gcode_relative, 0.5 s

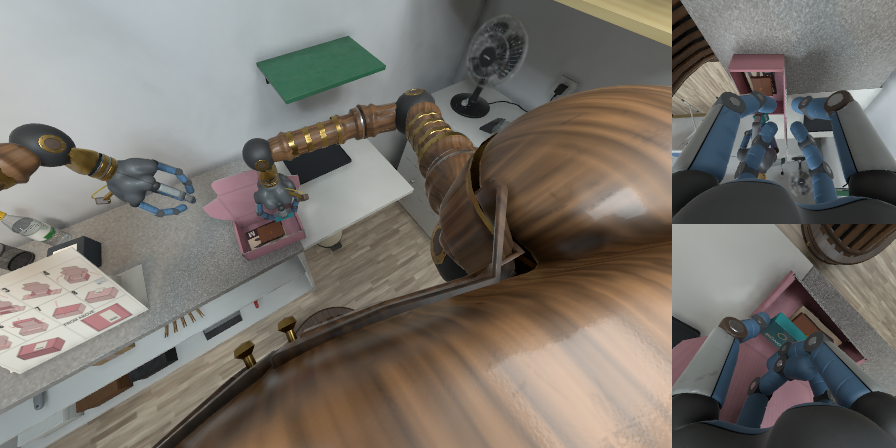R 562 -81 138, -1 -1 -100, 10 99 -1, 65, tips 0 -40 188, -16 0 145, -1 44 182, 26 0 112. L 675 172 271, -4 -43 -90, 77 56 -30, 36, tips 0 28 179, 28 0 179, 0 -28 179, -27 0 179. Base. Camera 94 -32 849, 40 -24 -88, -51 -86 0

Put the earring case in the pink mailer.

T1 G91 G1 X9.1 Y68.9 Z0.3 A0.0 B0.0 C0.0 S50.2
T2 G91 G1 X0.0 Y1.0 Z-0.1 A0.0 B0.0 C0.0 S36.1
